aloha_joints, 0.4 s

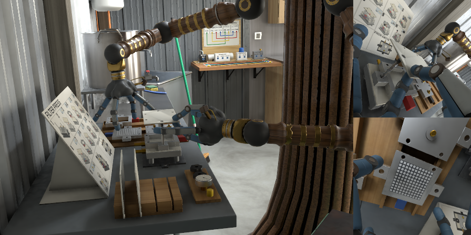R joints 60 77 -100 98 81 -83 -6, 653 -343 83, -7 7 -100, 69 72 0, 150, tips 0 -85 179, 146 0 158, 0 85 179, -146 0 158. L joints 94 35 -123 115 116 -23 95, 594 14 151, 52 -85 3, -1 3 100, 0, tips 0 9 178, 115 0 177, -1 -8 178, -121 0 176. Torso joints 458. Base. Camera 1141 1104 484, -43 -86 -25, -89 46 -4
[1.647, 0.616, -2.148, 2.005, 2.020, -0.395, 1.650, 0.00, 0.000, 0.009, 0.178, 0.115, 0.000, 0.177, -0.001, -0.008, 0.178, -0.121, 0.000, 0.176, 1.043, 1.349, -1.740, 1.718, 1.421, -1.451, -0.105, 0.77, 0.000, -0.085, 0.179, 0.146, 0.000, 0.158, 0.000, 0.085, 0.179, -0.146, 0.000, 0.158, 0.458, 0.000, 0.000, 0.000]

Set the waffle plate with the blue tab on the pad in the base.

[1.652, 0.614, -2.151, 1.999, 2.022, -0.400, 1.644, 0.00, 0.000, -0.009, 0.166, 0.115, 0.000, 0.177, -0.001, 0.019, 0.159, -0.121, 0.000, 0.176, 1.043, 1.349, -1.740, 1.718, 1.421, -1.451, -0.104, 0.77, 0.000, -0.085, 0.179, 0.145, 0.000, 0.158, 0.000, 0.085, 0.179, -0.145, 0.000, 0.158, 0.458, 0.000, 0.000, 0.000]
